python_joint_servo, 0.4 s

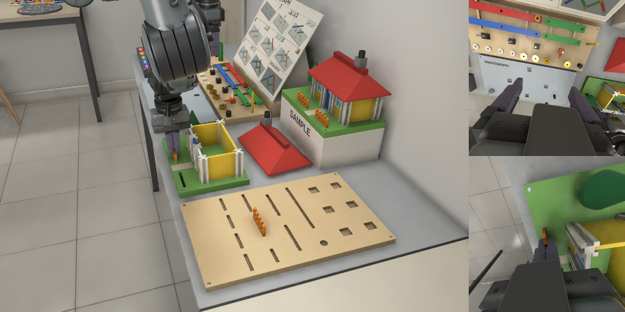R joints 10 19 -87 84 -25 -64 20, 113 -18 24, 0 0 -100, 100 0 0, 5. L joints -22 -1 5 117 6 -94 -11, 300 280 196, 0 0 -100, 0 -100 0, 94. Torso joints 686. Base. Camera 2 -941 611, 24 80 -55, 95 -30 -1
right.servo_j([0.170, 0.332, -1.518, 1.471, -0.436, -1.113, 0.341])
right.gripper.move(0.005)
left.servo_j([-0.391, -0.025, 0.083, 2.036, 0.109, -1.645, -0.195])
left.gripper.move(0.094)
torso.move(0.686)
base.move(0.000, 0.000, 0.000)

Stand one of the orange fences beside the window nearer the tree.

right.servo_j([0.167, 0.328, -1.511, 1.467, -0.445, -1.121, 0.342])
right.gripper.move(0.020)
